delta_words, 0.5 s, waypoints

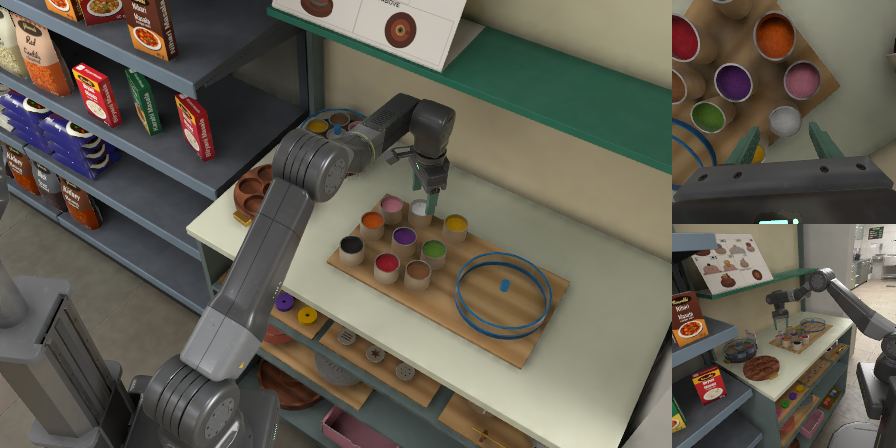R 196 1109 1044, 0 100 0, -29 0 96, 70. Base. Camera 1200, 0 75 66, 100 0 0

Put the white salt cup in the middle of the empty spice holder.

R down 5 away 2 tipaway 0 B500500500
